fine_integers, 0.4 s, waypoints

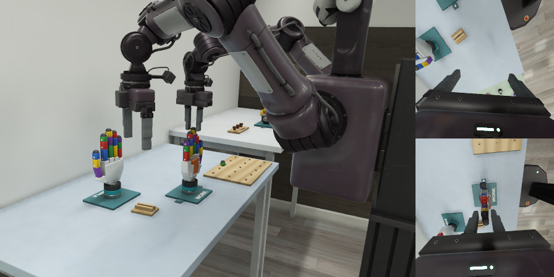R 509 -15 238, 0 0 -100, -99 -15 0, 27. L 444 311 270, 0 -1 -100, -91 41 0, 110. Base. Camera -105 860 466, 52 -82 -24, -84 -54 5
50932,-1544,23841,23807,-20496,23,2733,44367,31113,27012,17041,-26365,75,11000,0,0,0

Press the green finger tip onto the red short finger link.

51019,-1860,25342,23708,-20594,19,2733,44379,31106,26988,17038,-26362,79,11000,6,3,5
